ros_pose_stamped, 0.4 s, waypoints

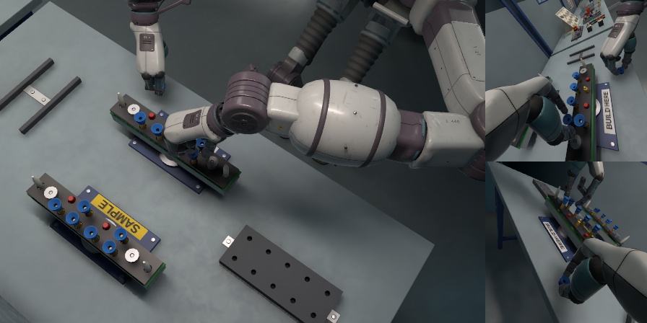R 632 -186 26, 0 -1 -100, 80 60 -1, 7, tips 22 39 153, 24 76 155, 9 56 78. L 761 49 130, 2 2 -100, -57 82 1, 18, tips 22 -31 153, 23 -84 155, 9 -54 84. Base. Camera 1088 428 1058, -36 -27 -89, -63 78 2
right_pose: {position: {x: 0.6322, y: -0.1863, z: 0.0259}, orientation: {x: 0.444, y: 0.896, z: -0.004, w: 0.001}}
right_gripper: {position: 0.0069}
right_thumb: {thumb_x: 0.0217, thumb_y: 0.0387, thumb_z: 0.1530}
right_index: {index_x: 0.0236, index_y: 0.0758, index_z: 0.1551}
right_middle: {middle_x: 0.0090, middle_y: 0.0563, middle_z: 0.0784}
left_pose: {position: {x: 0.7613, y: 0.0492, z: 0.1300}, orientation: {x: -0.297, y: 0.955, z: 0.008, w: 0.011}}
left_gripper: {position: 0.0177}
left_thumb: {thumb_x: 0.0219, thumb_y: -0.0311, thumb_z: 0.1533}
left_index: {index_x: 0.0226, index_y: -0.0842, index_z: 0.1547}
left_middle: {middle_x: 0.0090, middle_y: -0.0542, middle_z: 0.0843}
base: {forward: 0.0000, left: 0.0000, turn_left: 0.000}

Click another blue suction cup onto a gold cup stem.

right_pose: {position: {x: 0.6347, y: -0.1829, z: 0.0403}, orientation: {x: 0.440, y: 0.898, z: -0.004, w: 0.001}}
right_gripper: {position: 0.0000}
right_thumb: {thumb_x: 0.0225, thumb_y: 0.0480, thumb_z: 0.1513}
right_index: {index_x: 0.0248, index_y: 0.0671, index_z: 0.1528}
right_middle: {middle_x: 0.0090, middle_y: 0.0564, middle_z: 0.0785}
left_pose: {position: {x: 0.7600, y: 0.0508, z: 0.1431}, orientation: {x: -0.297, y: 0.955, z: 0.008, w: 0.011}}
left_gripper: {position: 0.0203}
left_thumb: {thumb_x: 0.0214, thumb_y: -0.0292, thumb_z: 0.1533}
left_index: {index_x: 0.0225, index_y: -0.0863, index_z: 0.1547}
left_middle: {middle_x: 0.0090, middle_y: -0.0544, middle_z: 0.0903}
